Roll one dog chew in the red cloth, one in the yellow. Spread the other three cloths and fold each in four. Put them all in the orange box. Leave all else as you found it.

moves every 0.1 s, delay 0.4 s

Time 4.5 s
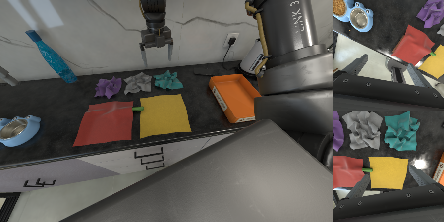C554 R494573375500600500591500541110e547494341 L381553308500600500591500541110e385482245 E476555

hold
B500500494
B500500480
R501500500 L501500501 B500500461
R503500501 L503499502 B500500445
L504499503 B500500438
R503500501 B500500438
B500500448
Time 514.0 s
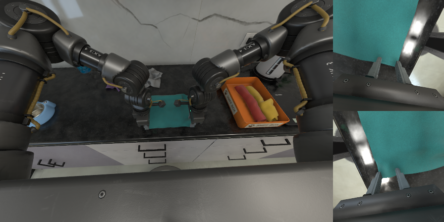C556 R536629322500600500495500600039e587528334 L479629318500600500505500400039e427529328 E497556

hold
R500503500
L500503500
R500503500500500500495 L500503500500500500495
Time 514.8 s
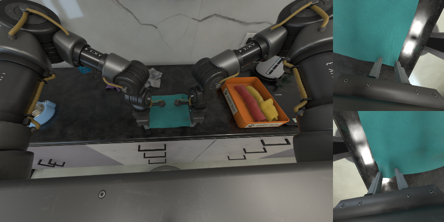C556 R536629322500600500495500600030e587528334 L479629319500600500505500400029e427529328 E497556

hold
L500504500
hold
R501503501500500500496 L499504500500500500494
hold
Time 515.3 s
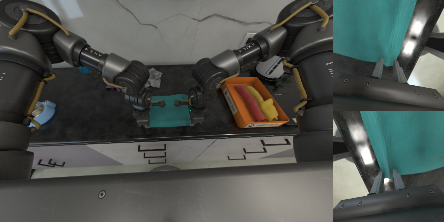C556 R536629322500600500495500600025e587528334 L479629319500600500505500400026e427529328 E497556

R501504500
hold
R501504500499500499495 L499504500499500500496
hold
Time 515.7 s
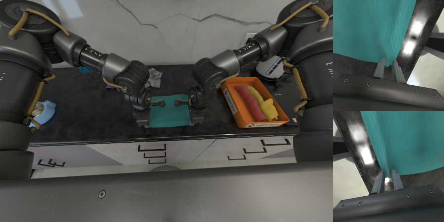C556 R536629322500600500495500600021e587528334 L479629319500600500505500400020e427529328 E497556

hold
R501503501
R501503501500500500495 L499504500500500501494
R501504500
R501504500
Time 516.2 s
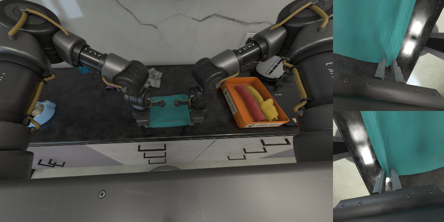C556 R536629322500600500495500600016e587528334 L479629319501600500505500400017e427530328 E497556

hold
R501504500499500499494 L499503500499500500494
R501503500499500499494 L499504500499500500494
R501504500
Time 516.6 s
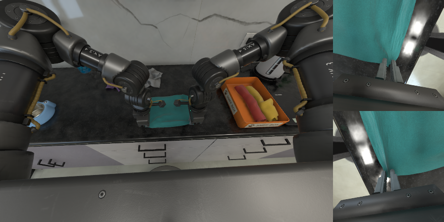C556 R536629322500600500495500600011e587528334 L479629319500600500505500400012e427530328 E497556

R501504500500500500500
hold
hold
hold
